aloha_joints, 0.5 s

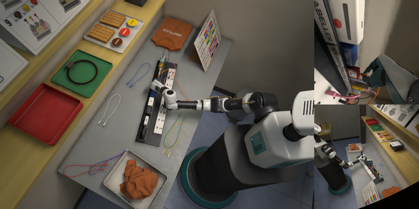R joints 14 24 68 -44 -54 14, 477 -585 121, -18 -84 -51, 97 -25 7, 0, tips 14 40 123, 16 57 126, 7 45 63, -10 42 56, -22 42 51. Torso joints 441. Base. Camera 562 215 1352, -5 -45 -89, -100 7 2
[0.249, 0.426, 1.190, -0.765, -0.939, 0.242, 0.00, 0.014, 0.040, 0.123, 0.016, 0.057, 0.126, 0.007, 0.045, 0.063, -0.010, 0.042, 0.056, -0.022, 0.042, 0.051, 0.441, 0.000, 0.000, 0.000]

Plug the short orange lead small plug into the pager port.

[0.252, 0.422, 1.176, -0.775, -0.936, 0.248, 0.00, 0.019, 0.061, 0.115, 0.020, 0.036, 0.116, 0.007, 0.045, 0.063, -0.010, 0.043, 0.057, -0.021, 0.042, 0.051, 0.441, 0.000, 0.000, 0.000]
